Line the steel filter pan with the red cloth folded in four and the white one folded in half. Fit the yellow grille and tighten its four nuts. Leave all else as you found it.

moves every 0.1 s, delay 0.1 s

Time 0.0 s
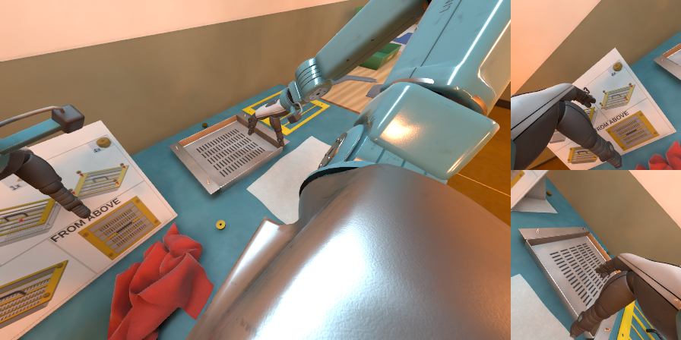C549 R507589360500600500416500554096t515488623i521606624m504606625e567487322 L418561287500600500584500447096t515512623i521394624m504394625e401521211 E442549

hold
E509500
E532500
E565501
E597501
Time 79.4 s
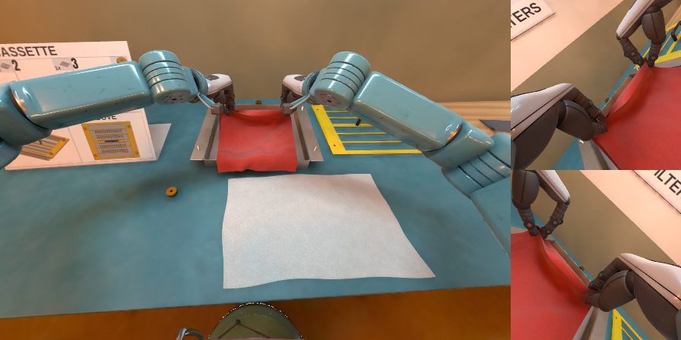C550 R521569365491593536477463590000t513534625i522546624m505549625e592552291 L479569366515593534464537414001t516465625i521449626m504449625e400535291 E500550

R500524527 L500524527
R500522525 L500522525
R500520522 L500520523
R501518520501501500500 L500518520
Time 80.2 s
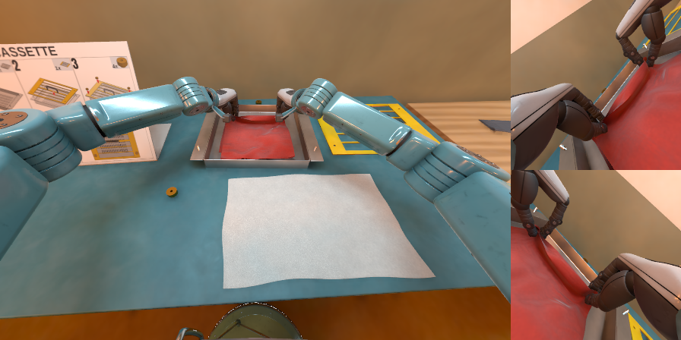C550 R521586385491593536477463590000t513534625i522546624m505549625e582558294 L479586386515593534464537415001t516465625i521449626m504449625e413544297 E500550

hold
R501503501 L500502502
hold
hold
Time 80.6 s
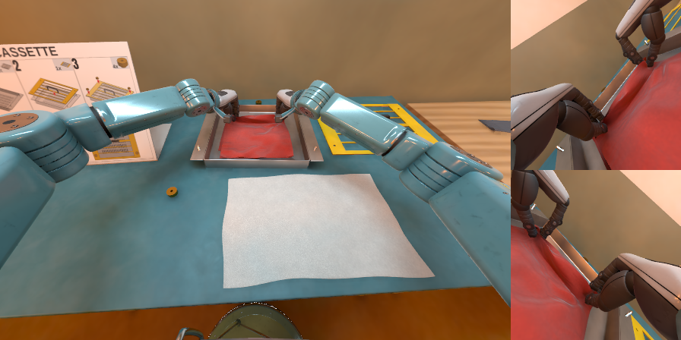C550 R521587387491593537477462590000t513534625i522546624m505550625e581558294 L479587388515593534464538415001t516465625i521449626m504449625e414545297 E500550

hold
Ri497490495
Rt503515495i498497498m499501498 Lt500486495i499506497m500501498
Rt502502498i498510501m499510500 Lt500499499i500493500m500491500
Rt502493500i497521502m499516501 Lt499508500i500482501m500485500
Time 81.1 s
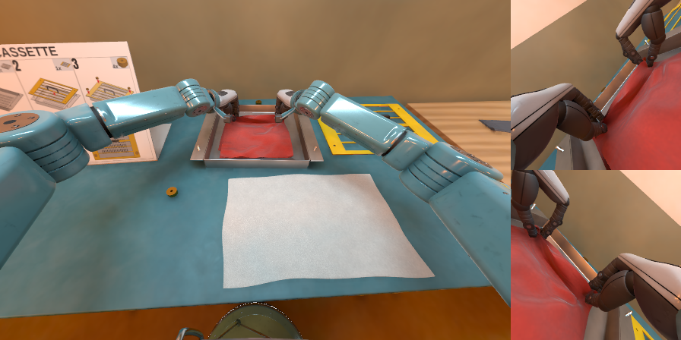C550 R521587387491593537477462590000t513536624i524547625m504551624e581558294 L479587388515593534464537415001t516465624i521448626m504448625e414545297 E500550

Rt502489501i499520500m500516501 Lt499510500i500485499m500485500
Rt501490501i499515500m500509500 Lt499511500i500490499m500491500
Rt500496501i499505500m500503500 Lt500509500m500497500
Li500499500
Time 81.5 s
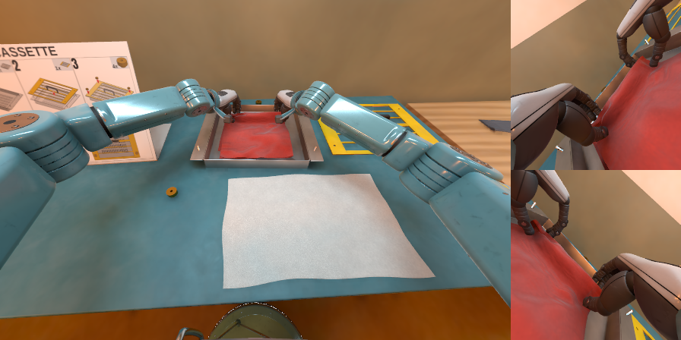C550 R521587387491593537477462590026t515527624i521568625m504567625e581559294 L479587388515593534464537415025t515472624i521433625m504432625e414545297 E500550

Rt500499500i500499500 Li500500501
Lt500497500i500501500m500501500
Lt501489499i500505499m500503499
Lt502483496i500509497m500505498
L500500500t502484496i500509497m500505498
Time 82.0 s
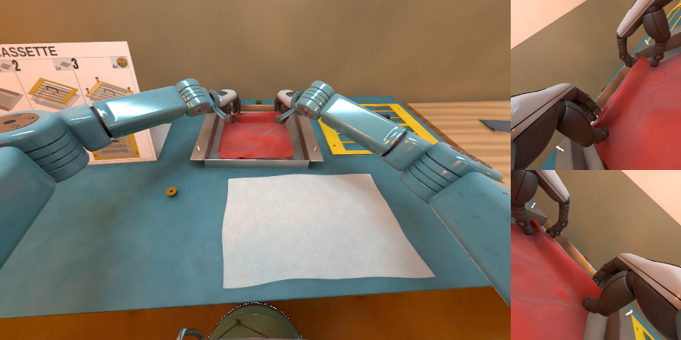C550 R521587387491593537477462590026t515526624i521568625m504567625e581559294 L479587388515593534464537415022t515471623i521434625m504434625e414544297 E500550

R500498501 L500498500t500493498i500504499m500503499
R500496501 L500495501t499502501i500499501m500501501
R500492501 L500491501t499505502i500497501
R500488500 L500488500t499506502i500497501m500499501
